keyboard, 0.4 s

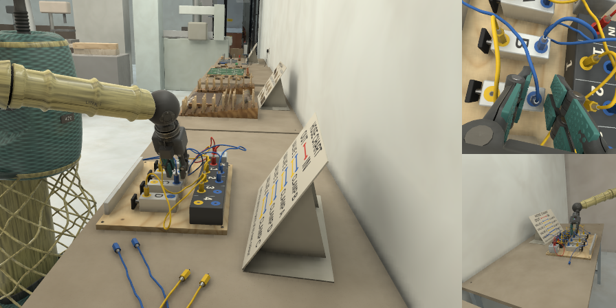R -145 402 1017, 8 87 48, 99 0 -17, 28. Base. Camera 501, 1 33 94, 100 -3 0

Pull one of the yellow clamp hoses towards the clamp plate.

> a18 r42 s16 k1 e5 z2
